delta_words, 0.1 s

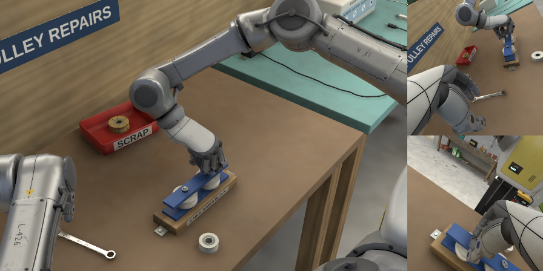R 15 782 880, 12 99 8, 84 -6 -54, 0, tips 18 40 122, 19 63 124, 7 48 68, -11 46 60. L -251 683 610, 0 100 0, -8 0 -100, 43, tips 14 -21 134, 26 -80 135, 7 -81 135, -11 -43 71. Base. Camera 861, 0 61 79, 100 -1 0

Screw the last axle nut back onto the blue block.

R right 2 down 2 away 1 cw 28 open 1t500507497i501494497m500500500r500499501 L right 0 open 1t500500500i500500500r500500500 B500500500
